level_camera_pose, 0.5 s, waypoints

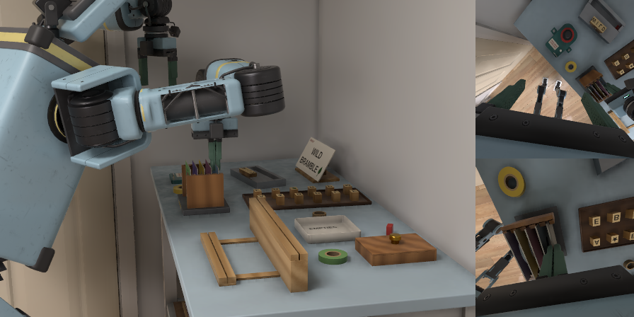R -63 413 1735, 0 100 0, 98 0 17, 1. L -219 226 1921, 0 100 0, 71 0 -70, 110. Base. Camera 1317, 0 22 97, 100 2 0
R484603684500600500598500517001 L445556730500600500571500430110 B500500500

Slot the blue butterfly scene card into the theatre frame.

R484603684500600500598500517010
